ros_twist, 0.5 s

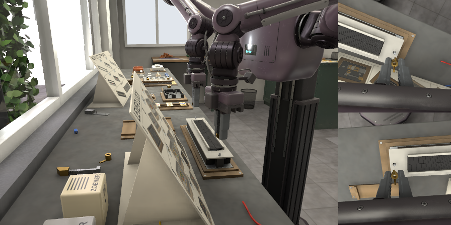R 350 -88 932, 0 0 -100, 36 93 0, 12. L 469 209 932, 0 0 -100, 10 99 0, 12. Base. Camera 897 709 1191, -45 -84 -30, -88 48 -1

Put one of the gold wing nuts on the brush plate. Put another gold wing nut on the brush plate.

right_twist: {linear: {x: -0.003, y: 0.001, z: -0.045}, angular: {x: 0.00, y: 0.00, z: 0.00}}
right_gripper: {position: 0.007}
left_twist: {linear: {x: 0.001, y: 0.000, z: -0.047}, angular: {x: 0.00, y: 0.00, z: 0.00}}
left_gripper: {position: 0.007}
cmd_vel: {linear: {x: 0.000, y: 0.000}, angular: {z: 0.000}}
